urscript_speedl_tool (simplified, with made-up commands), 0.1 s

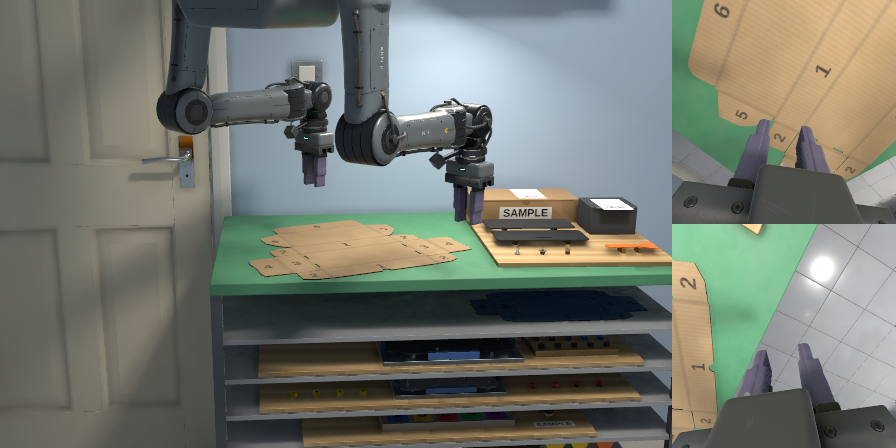R 284 448 1757, 0 100 0, 66 0 -75, 30. L -53 428 2046, 0 100 0, 66 0 -75, 30. Base. Camera 1442, 0 25 97, 100 0 0

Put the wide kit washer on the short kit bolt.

right: speedl(in_tool([0.000, 0.000, 0.000, 0.00, 0.00, 0.00]), a=5)
right: rq_move(173)
left: speedl(in_tool([0.000, 0.000, 0.000, 0.00, 0.00, 0.00]), a=5)
left: rq_move(174)
set_base([0.053, -0.316, 0.58])
